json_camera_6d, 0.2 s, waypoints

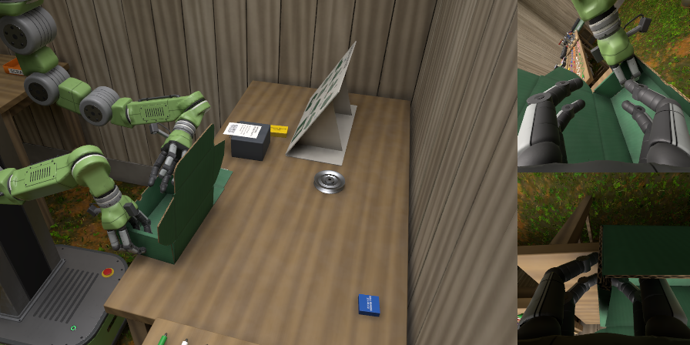R -306 188 1109, 32 81 49, 30 -58 76, 7, tips 18 -12 144, 18 11 143, -18 9 143, -18 -12 144. L -247 22 1119, -25 83 -49, -55 30 78, 60, tips 18 37 146, 18 -38 146, -18 -37 147, -18 38 146. Base. Camera 1640, 0 -79 -61
{"right": {"position": [-0.306, 0.188, 1.109], "rotation": [-0.898, 0.093, 0.429, 0.301, -0.582, 0.756], "gripper": 0.007, "thumb": [0.018, -0.012, 0.144], "index": [0.018, 0.011, 0.143], "middle": [-0.018, 0.009, 0.143], "ring": [-0.018, -0.012, 0.144]}, "left": {"position": [-0.247, 0.022, 1.119], "rotation": [-0.799, -0.463, -0.383, -0.548, 0.298, 0.782], "gripper": 0.060, "thumb": [0.018, 0.037, 0.146], "index": [0.018, -0.038, 0.146], "middle": [-0.018, -0.037, 0.147], "ring": [-0.018, 0.038, 0.146]}, "base": [0.000, 0.000, 0.000]}

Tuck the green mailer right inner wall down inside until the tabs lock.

{"right": {"position": [-0.305, 0.189, 1.110], "rotation": [-0.900, 0.091, 0.427, 0.299, -0.583, 0.756], "gripper": 0.004, "thumb": [0.018, -0.010, 0.143], "index": [0.018, 0.009, 0.142], "middle": [-0.018, 0.004, 0.142], "ring": [-0.018, -0.003, 0.141]}, "left": {"position": [-0.249, 0.038, 1.094], "rotation": [-0.878, -0.405, -0.254, -0.412, 0.374, 0.831], "gripper": 0.060, "thumb": [0.018, 0.037, 0.146], "index": [0.018, -0.038, 0.146], "middle": [-0.018, -0.038, 0.147], "ring": [-0.018, 0.038, 0.146]}, "base": [0.000, 0.000, 0.000]}
